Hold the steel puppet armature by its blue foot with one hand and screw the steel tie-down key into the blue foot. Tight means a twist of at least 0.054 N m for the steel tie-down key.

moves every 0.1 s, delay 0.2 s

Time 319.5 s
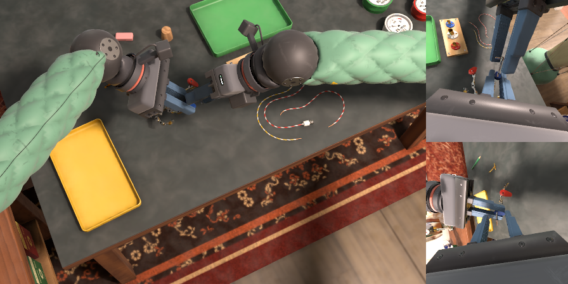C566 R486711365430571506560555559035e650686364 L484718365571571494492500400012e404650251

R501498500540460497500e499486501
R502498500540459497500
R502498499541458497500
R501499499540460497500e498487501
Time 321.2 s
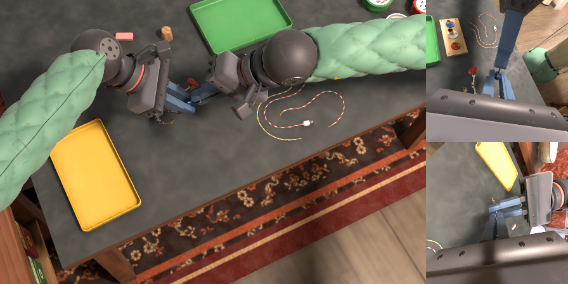C566 R486711365430571505430430511004e651666365 L484718365571571494492500400012e404649251

R501499499460540503500
R501498499459541504500e497519500
R501498499459541504500 Le502507506
R501498499460541504500
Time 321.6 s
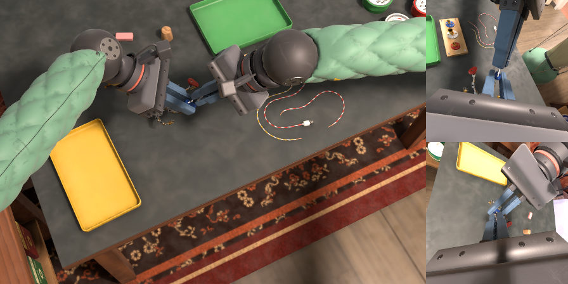C566 R486711365430571505456451575004e651672365 L484718365570571494492500400012e404649251

R501500499459541503500e496519500 L501499499
R501497500460540503500
R501498499459541504500
R501498499460542504500
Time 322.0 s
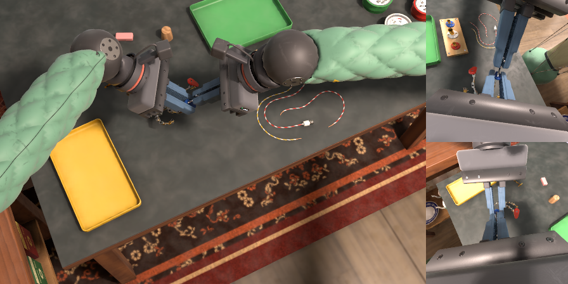C566 R486711365430571505504497600004e651677365 L484718365570571494492500400012e404650251

R501499500459542503500
R501499500459541503500
R501499500460541504500e495519498
R501499500462539504531
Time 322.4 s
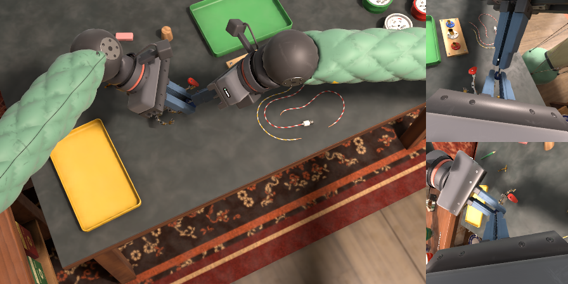C566 R486710365430571505556550566004e650684364 L484718365570571494492500400012e404650251

R501498500476524502500
hold
R501498500499501500500
hold
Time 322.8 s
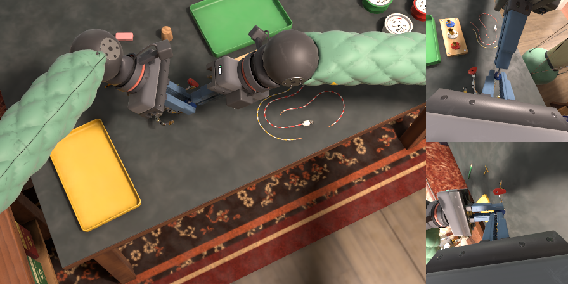C566 R486711365430571505571570510004e649691364 L484718365570571494492500400012e404650251

hold
hold
hold
R501498499503498500500
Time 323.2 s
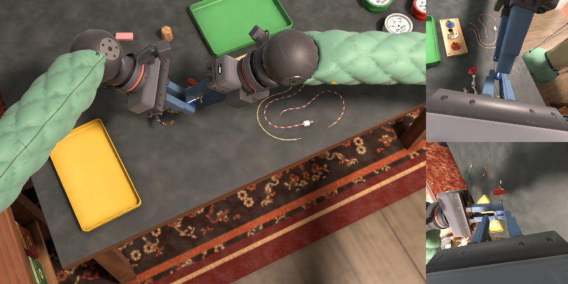C566 R486711365430571505571570510035e649691364 L484718365571571494492500400012e404650251

R501498499517484499500
R501498499531469498500
R501499499538461497500
R501499499540459497500e499483502
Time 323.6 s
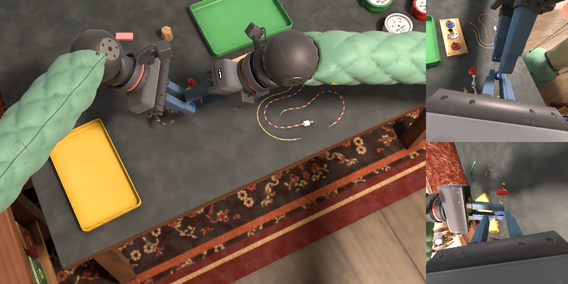C566 R486710365430571506569565532035e649690364 L484718365571571494492500400012e404650251

R501498499541459497500
R501497499541459497500
R501498499541459497500
R501499499541459497500e499486501
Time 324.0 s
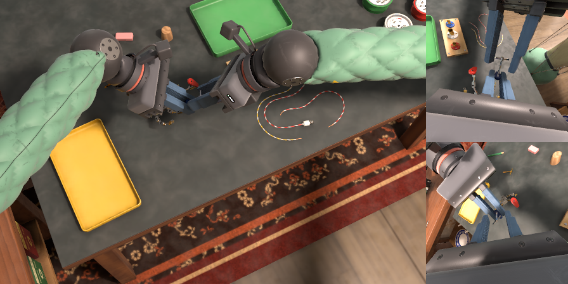C566 R486710365430571506526518595035e650680365 L484718365571571494492500400012e404650251

R501498499541459497500
R501498499541459496500
R502498499541459496500
R501498499540460497465e497490501
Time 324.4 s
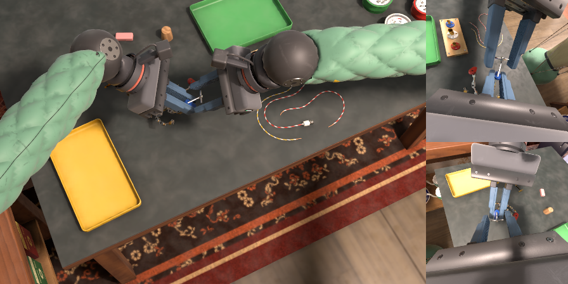C566 R486711365430571506467460586035e651673365 L484718365571571494492500400012e404651251

R501499500539460497500
R501498499538462497500
R502500499524475498500
R501498499510490499500
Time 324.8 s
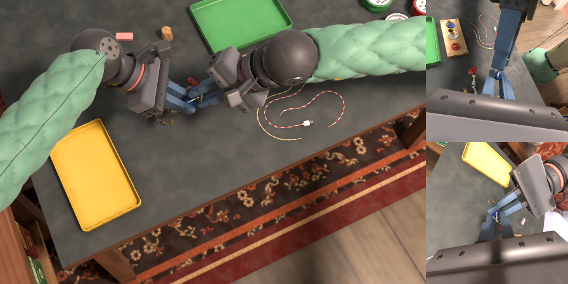C566 R486710365430571506434432532006e651669365 L484718365571571494492500400012e404650251

hold
hold
hold
hold
R501498499484516502500e497508501
